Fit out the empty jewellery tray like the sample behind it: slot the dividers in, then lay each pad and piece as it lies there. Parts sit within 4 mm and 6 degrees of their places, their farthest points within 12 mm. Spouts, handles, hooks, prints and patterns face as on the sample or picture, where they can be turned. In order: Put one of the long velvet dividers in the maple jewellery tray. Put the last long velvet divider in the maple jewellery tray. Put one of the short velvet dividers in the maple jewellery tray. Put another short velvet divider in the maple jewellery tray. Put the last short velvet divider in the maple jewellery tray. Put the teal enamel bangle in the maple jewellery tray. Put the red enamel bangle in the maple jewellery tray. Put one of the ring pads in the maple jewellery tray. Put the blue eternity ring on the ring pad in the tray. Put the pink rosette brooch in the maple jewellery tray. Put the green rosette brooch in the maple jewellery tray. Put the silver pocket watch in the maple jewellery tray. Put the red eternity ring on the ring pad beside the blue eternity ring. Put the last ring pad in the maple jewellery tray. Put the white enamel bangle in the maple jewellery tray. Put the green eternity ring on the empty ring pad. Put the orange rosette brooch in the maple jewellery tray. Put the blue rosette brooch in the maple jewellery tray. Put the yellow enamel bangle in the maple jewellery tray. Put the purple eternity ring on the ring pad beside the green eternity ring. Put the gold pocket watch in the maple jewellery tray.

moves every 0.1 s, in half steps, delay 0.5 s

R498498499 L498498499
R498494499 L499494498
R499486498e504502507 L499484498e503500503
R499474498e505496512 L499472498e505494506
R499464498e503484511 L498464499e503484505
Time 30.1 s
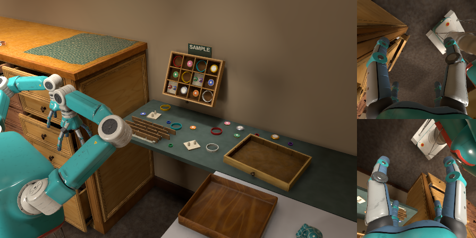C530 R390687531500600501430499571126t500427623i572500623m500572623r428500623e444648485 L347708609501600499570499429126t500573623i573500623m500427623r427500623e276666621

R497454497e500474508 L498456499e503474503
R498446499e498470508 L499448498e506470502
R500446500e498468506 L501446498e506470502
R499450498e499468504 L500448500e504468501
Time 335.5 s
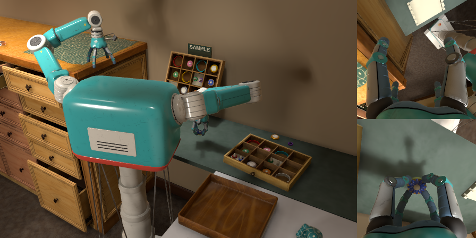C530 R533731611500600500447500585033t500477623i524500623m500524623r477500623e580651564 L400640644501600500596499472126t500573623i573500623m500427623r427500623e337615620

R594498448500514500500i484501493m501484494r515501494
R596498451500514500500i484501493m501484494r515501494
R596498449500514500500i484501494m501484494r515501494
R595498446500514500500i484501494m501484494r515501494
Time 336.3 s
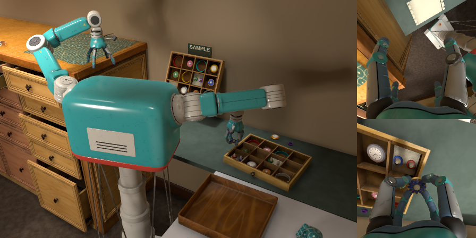C530 R574732589500600500465500594033t500477623i524500623m500524623r477500623e591640530 L399641643501600500596499473126t500573623i573500623m500427623r427500623e336614619

R594498448499514498500i484501494m502484494r515501494
R594498448498514499500i484501494m502484494r515501494
R596500449500512500500i484501494m502484494r515501494
R596504449500512500500i484501493m502484494r515501494
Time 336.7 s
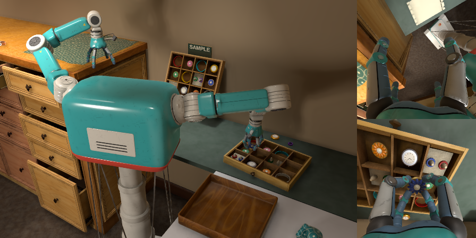C530 R596732577499600500474500597033t500477623i524500623m500524623r477500623e591635519 L399641643501600500596499473126t500573623i573500623m500427623r427500623e336614619

R587514452500512500500i484501493m502484494r515501494e502514509
R572526460501510498500i484501493m502484494r515501494
R547534476501506498500i484501493m502484494r515501494
R523536486i484501493m502484494r515501494
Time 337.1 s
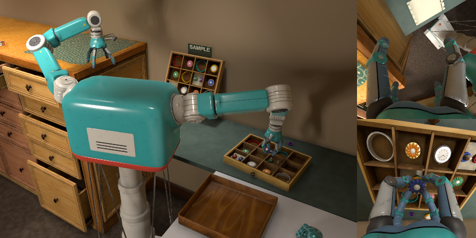C530 R617732566500600500484500599033t500477623i524500624m500524623r477500623e590635515 L399641643501600500596499473126t500573623i573500623m500427623r427500623e336614619

R508522494500502500500i484501493m502484494r515501494
Ri484501493m502484494r515501494
R498498499i484502493m502484494r515501494
Ri484502493m502484494r515502494
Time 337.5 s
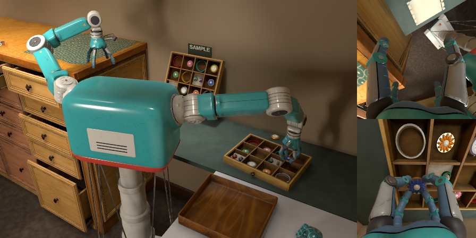C530 R632736558500600500491500600033t500477623i524500623m500524623r477500623e591638516 L399641643501600500596499473126t500573623i573500623m500427623r427500623e336615619

Ri484502493m502484494r515502494
Ri484502493m502484494r515502494
Ri484502493m502484494r515502494
Ri484502493m502484494r515502494
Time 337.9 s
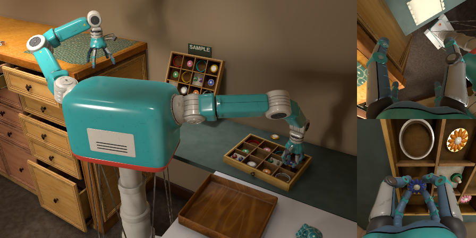C530 R633740557500600500492500600033t500477623i524500623m500524623r477500623e591642518 L399641643501600500596499473126t500573623i573500623m500427623r427500623e336615619

Ri484502493m502484494r515502494
Ri484502493m502484494r515502494
Ri484502493m502484493r515502494
R501502498500498500500i484502493m502484493r514502494
R501508498i484502493m502484494r514502494
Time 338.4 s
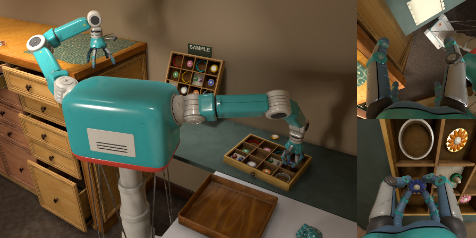C530 R633740557500600500492500600033t500477623i524500623m500524623r477500623e591642518 L399641643501600500596499473126t500573623i573500623m500427623r427500623e336615619

R501510498500498500500i484502493m502484494r514502494
R501508498i484502493m502484494r514502494
R501508498i484502493m502484493r514502494
R500508500i484502493m502484493r514502494
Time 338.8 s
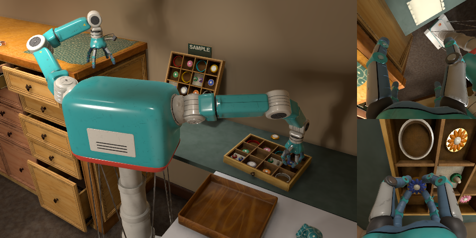C530 R633741557500600500491500600033t500477624i524500623m500524623r477500623e591642518 L399641643501600500596499473126t500573623i573500623m500427623r427500623e336615619

R498510499i484502493m502484493r514502494
R498510499i484502493m502484494r514502494
R501508498i484502493m502484494r514502494
R501508498i484502493m502484494r514502494
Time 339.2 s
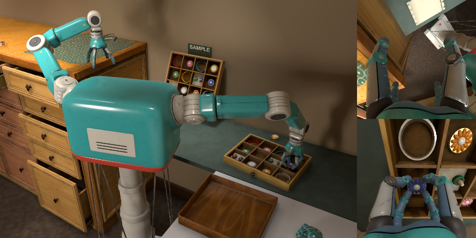C530 R633743556500600500491500600033t500477624i524500623m500524623r477500623e592644519 L399641643501600500596499473126t500573623i573500623m500427623r427500623e336615619

R501508498i484502493m502484494r514502494
R500508500i484502493m502484493r514502494
R498508499i484502493m502484493r514502494
R498510499i484502493m502484493r514502494
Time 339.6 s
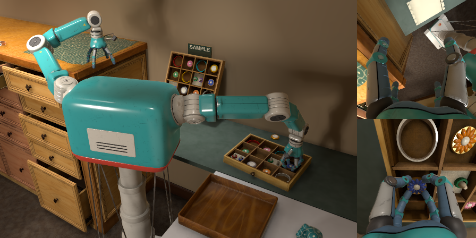C530 R633746556500600500491500600033t500477624i524500623m500524623r477500623e592646520 L399641643501600500596499473126t500573623i573500623m500427623r427500623e336615619

R501510498i484502493m502484494r514502494
R501508498i484502493m502484494r514502494
R498508499i484502493m502484494r514502494
R498508499i484502493m502484493r514502494
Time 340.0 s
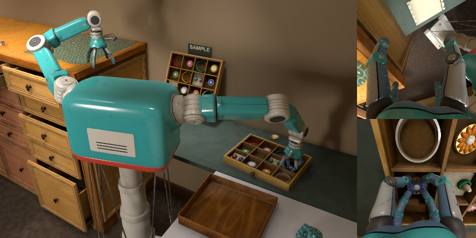C530 R633748557500600500491500600033t500477624i524500623m500524623r477500623e592648521 L399641643501600500596499473126t500573623i573500623m500427623r427500623e336615619

Ri484502493m502484494r514502494
R500498500i484502493m502484494r514502494
Ri484502493m502484494r514502494
Ri484502493m502484494r514502494
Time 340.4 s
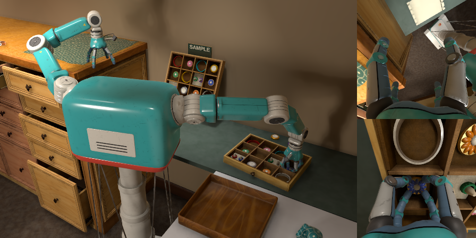C530 R633750556500600500491500600033t500477624i524500623m500524623r477500623e592649521 L400641643501600500596499473126t500573623i573500623m500427623r427500623e336615619

Ri484502493m502484494r514502494
Ri484502493m502484494r514502494
Ri484502493m502484494r514502494
Rt500507497i491501497m501491497r508501497
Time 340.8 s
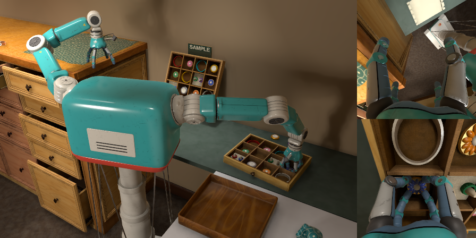C530 R633751557500600500491500600033t500477623i523500623m500524623r477500623e592650522 L400641643501600500596499473126t500573623i573500623m500427623r427500623e336615619

Rt500501500i499500500m500499500r501500500
Rt500499500i501500500m500501500r499500500
Rt500497500i502500500m500503500r498500500
Rt500496500i503500500m500504500r497500500
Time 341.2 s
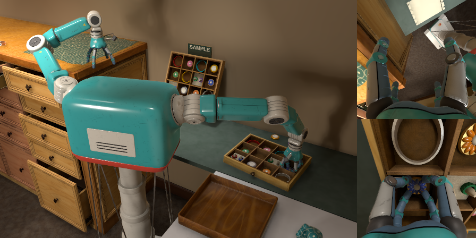C530 R633751557500600500491500600033t500477623i523500623m500524623r477500623e592650522 L399641643501600500596499473126t500573623i573500623m500427623r427500623e336615619

Rm500503500
Rt500498500i503500500m500503500r497500500
Ri503500500r496500500
Ri504500500m500504500
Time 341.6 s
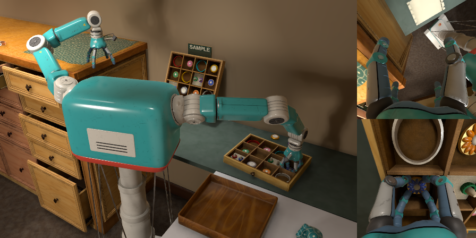C530 R633751557500600500491500600037t500475624i525500624m500526624r475500623e592650522 L399641643501600500596499473126t500573623i573500623m500427623r427500623e336615619

Rr495500500
Ri505500500m500505500
Rm500506501r494500501
Ri506500500r493500501
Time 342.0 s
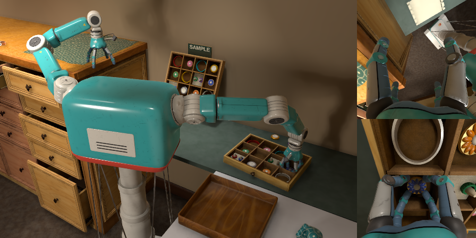C530 R633751557500600500491500600040t500473624i526500623m500526623r475500623e592650522 L399641643501600500596499473126t500573623i573500623m500427623r427500623e336615619

Rm500507501r492500501
Rm500507501
R501492498i507500501r491500501
R501474498m500508501
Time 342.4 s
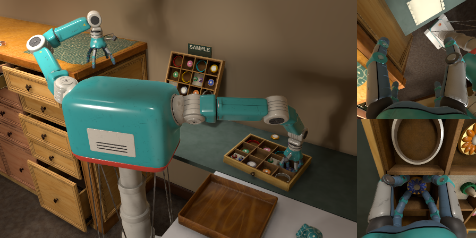C530 R633751557500600500491500600040t500473624i526500623m500526622r475500622e592650522 L399641643501600500596499473126t500573623i573500623m500427623r427500623e336615619

R498450499500498500500i507500502m500508501r491500501
R489426503m500506501r493500501
R472420511i498500500m500498500r502500500
R443434525i496500500m500495500r506500500
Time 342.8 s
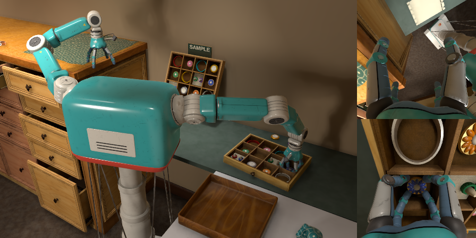C530 R633750557500600500491500600041t500473624i526500622m500527623r474500622e592650522 L399641643501600500596499473126t500573623i573500623m500427623r427500623e336615619

R417456536i495500499m500494499
R405478541
R402490544
R400496544
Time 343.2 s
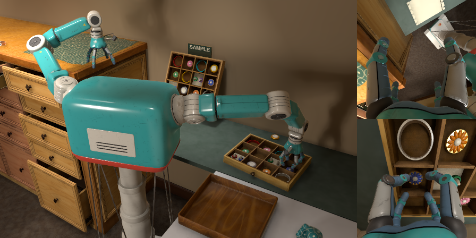C530 R631737558500600500490500599048t500472624i533500624m500534624r466500623e591639517 L399641643501600500596499473126t500573623i573500623m500427623r427500623e336615619

R400498544m500499500
R400498544
R400496544
R400496544e503510538
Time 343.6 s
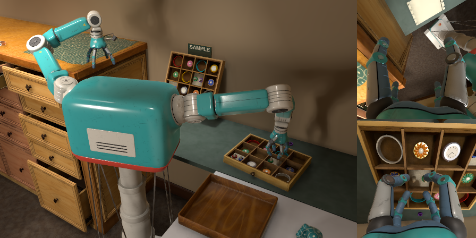C530 R611731567500600500490500599043t500472624i528500623m500528623r472500623e590634514 L399641643501600500596499473126t500573623i573500623m500427623r427500623e336615619

R402498542
R402498544
R400498542
R402496542
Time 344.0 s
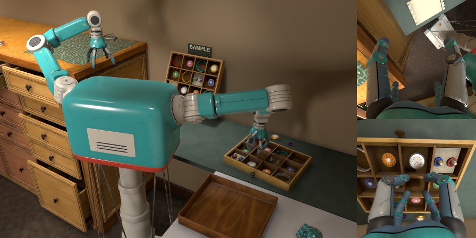C530 R589731577500600500490500599042t500472624i528500623m500528623r472500623e591636519 L399641643501600500596499473126t500573623i573500623m500427623r427500623e336615619

R402496542
R400496544
R400496544e478530583
R400498542e471530585
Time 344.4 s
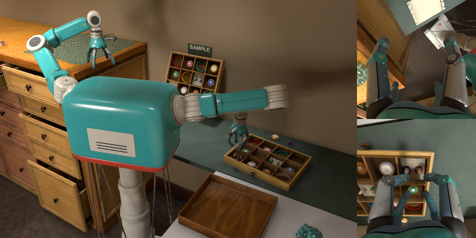C530 R567731587500600500490500599042t500472624i528500623m500528623r472500623e591640530 L399641643501600500596499473126t500573623i573500623m500427623r427500623e336615619

R405498541e462528587
R412496539
R423496534
R443498525500500500500
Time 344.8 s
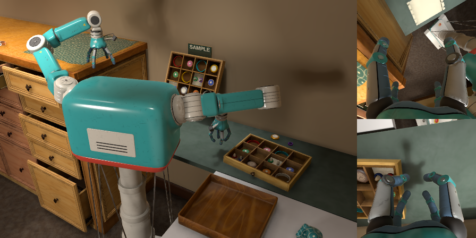C530 R548731596500600500490500600042t500472624i528500623m500528623r472500623e589646542 L399641643501600500596499473126t500573623i573500623m500427623r427500623e336615619

R463498514
R482498505
hold
hold
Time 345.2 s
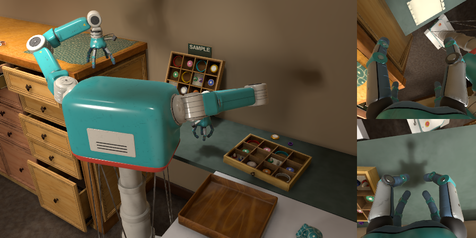C530 R526731606500600500490500600042t500472624i528500623m500528623r472500623e579653564 L399641643501600500596499473126t500573623i573500623m500427623r427500623e336615619

hold
hold
B500500501
B502500507
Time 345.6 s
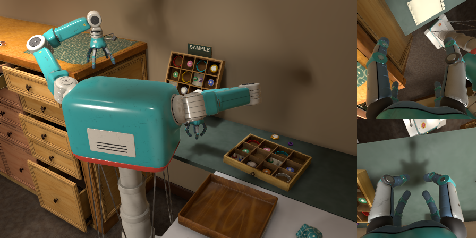C530 R521731608500600500490500600042t500472624i528500623m500528623r472500623e576655568 L399641643501600500596499473126t500573623i573500623m500427623r427500623e336615619

B504500518
B506500532
R498496499 L497498497 B509501543
R498496501 B512503552
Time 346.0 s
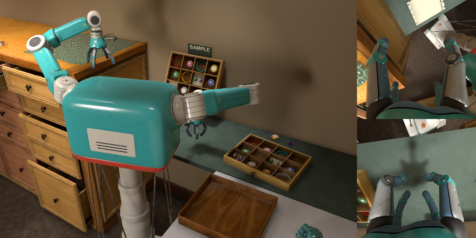C530 R521731608500600500490500600042t500472624i528500623m500528623r472500623e577655568 L399641643501600500596499473126t500573623i573500623m500427623r427500623e336615619

R499498504500498500500 L499498502 B514504561
L498498501 B515505568
R498498499 B517508570
B518511568
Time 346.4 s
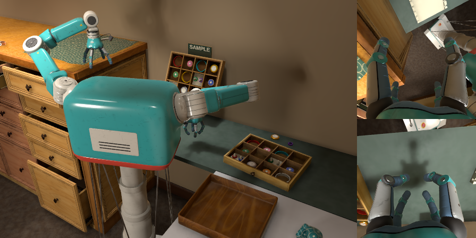C530 R517731616500600500483500598042t500472624i528500623m500528623r472500623e575655581 L392640641501600500598499480126t500573623i573500623m500427623r427500623e331615613

B518513561
B518515556
B518517553
B518520549
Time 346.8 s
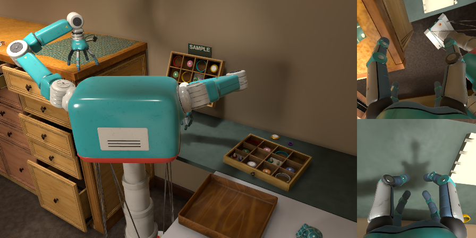C530 R499731637499600500460499592042t500472624i528500623m500528623r472500623e564655615 L372640633501600500600499502126t500573623i573500623m500427623r427500623e319615592

B517522545
B515523539
B513525530
B510527520
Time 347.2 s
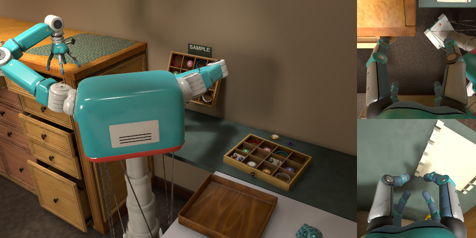C530 R476731655499600500440500580042t500472624i528500623m500528623r472500623e544655649 L354640622501600501597499526126t500573623i573500623m500427623r427500623e312615569

L499498502 B507529510
R502498499 B504530499
R505496497500502500500
hold
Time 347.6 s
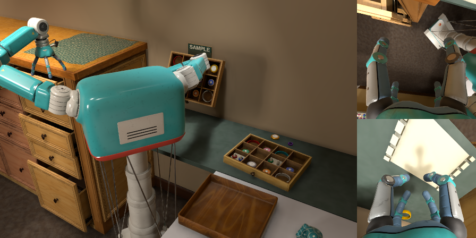C530 R456731666500600500426500568042t500472624i528500623m500528623r472500623e524655672 L341640611501600501590499543126t500573623i573500623m500427623r427500623e310615552

hold
hold
hold
hold
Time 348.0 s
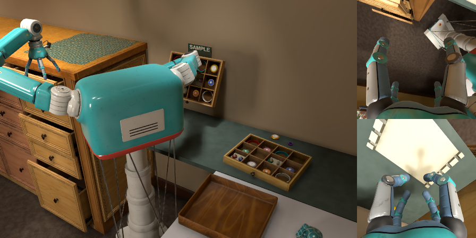C530 R451731669500600500424500565042t500472624i528500623m500528623r472500623e519655678 L338641611501600500589499546126t500573623i573500623m500427623r427500623e309615550

hold
hold
R494498507506496495500t500497499i502500500m500503500r497500500 B500500500
R485498516509494490500t500489499i511500500m500511500r489500500
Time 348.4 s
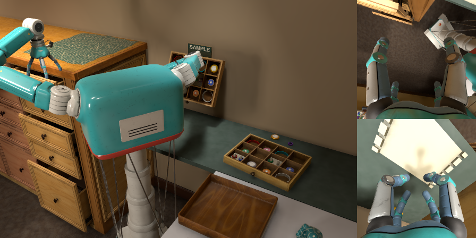C530 R452731669500600500425500567042t500472624i528500623m500528623r472500623e520655677 L339641612501600501589499545126t500573623i573500623m500427623r427500623e309615551

R480498527513490485500t500481500i519500500m500519500r481500500
R478496531518486482500t500476500i525500500m500525500r475500500
R480496532521484479500t500476500i525500500m500525500r475500500 L503496490
R483498537522484475500 L501496496
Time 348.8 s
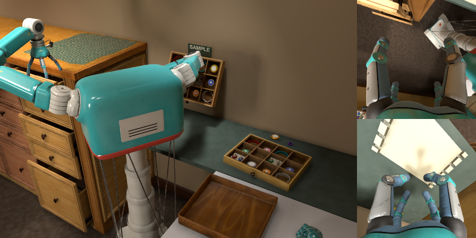C530 R452731670501600501425500566043t500472623i528500623m500528623r472500623e519655677 L339640612501600501589499545126t500573623i573500623m500427623r427500623e309615552

R488498540520484473500
R493498538520484473500
R501498534520484473500
R508498531519484472500 L503496497
